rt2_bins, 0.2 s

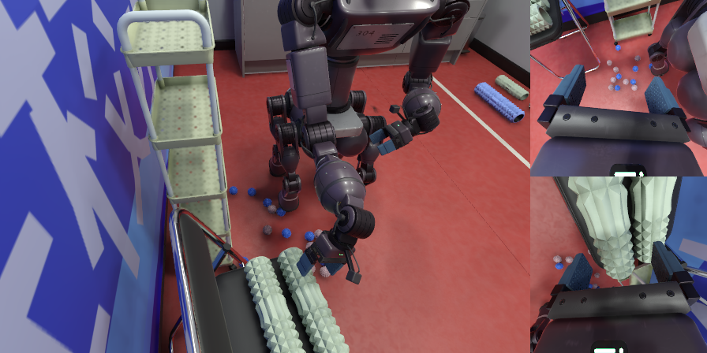R 799 -290 601, 17 -46 -87, 11 -87 48, 94. L 401 50 654, -1 -84 -55, -92 22 -32, 94. Camera 1141 -519 1349, -67 15 -73, 18 98 3

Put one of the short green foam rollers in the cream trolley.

0 145 129 123 144 130 129 0 128 128 128 128 128 128 0
